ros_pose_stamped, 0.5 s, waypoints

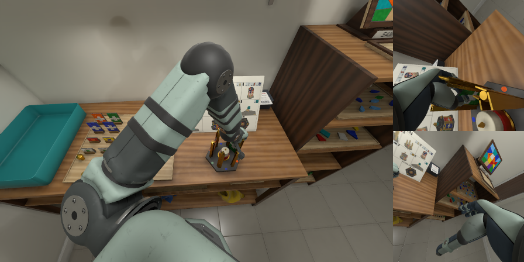R 404 -253 422, 1 0 -100, 100 0 1, 81, tips 13 -10 103, 18 89 104, 3 90 105, -11 90 102. L 533 86 100, 7 13 -99, -93 36 -2, 13, tips 12 -27 104, 21 -52 104, 5 -52 105, -8 -35 48. Base. Head 33 53. Camera 117 39 683, 51 33 -80, 55 -84 0
right_pose: {position: {x: 0.4043, y: -0.2529, z: 0.4215}, orientation: {x: 0.707, y: 0.707, z: 0.002, w: 0.002}}
right_gripper: {position: 0.0806}
right_thumb: {thumb_x: 0.0125, thumb_y: -0.0103, thumb_z: 0.1033}
right_index: {index_x: 0.0178, index_y: 0.0890, index_z: 0.1043}
right_middle: {middle_x: 0.0033, middle_y: 0.0896, middle_z: 0.1053}
right_ring: {ring_x: -0.0106, ring_y: 0.0899, ring_z: 0.1022}
left_pose: {position: {x: 0.5329, y: 0.0859, z: 0.0999}, orientation: {x: -0.563, y: 0.824, z: 0.033, w: 0.063}}
left_gripper: {position: 0.0129}
left_thumb: {thumb_x: 0.0120, thumb_y: -0.0267, thumb_z: 0.1045}
left_index: {index_x: 0.0208, index_y: -0.0522, index_z: 0.1043}
left_middle: {middle_x: 0.0045, middle_y: -0.0523, middle_z: 0.1053}
left_ring: {ring_x: -0.0082, ring_y: -0.0350, ring_z: 0.0484}
base: {forward: 0.0000, left: 0.0000, turn_left: 0.000}
head: {pan: 0.578, tilt: 0.920}

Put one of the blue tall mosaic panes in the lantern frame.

right_pose: {position: {x: 0.4036, y: -0.2533, z: 0.4218}, orientation: {x: 0.707, y: 0.707, z: 0.002, w: 0.002}}
left_pose: {position: {x: 0.5246, y: 0.1060, z: 0.1879}, orientation: {x: -0.575, y: 0.815, z: 0.034, w: 0.065}}
left_gripper: {position: 0.0199}
left_thumb: {thumb_x: 0.0130, thumb_y: -0.0232, thumb_z: 0.1047}
left_index: {index_x: 0.0198, index_y: -0.0554, index_z: 0.1056}
left_middle: {middle_x: 0.0055, middle_y: -0.0557, middle_z: 0.1053}
left_ring: {ring_x: -0.0082, ring_y: -0.0340, ring_z: 0.0546}
base: {forward: 0.0001, left: 0.0000, turn_left: 0.000}
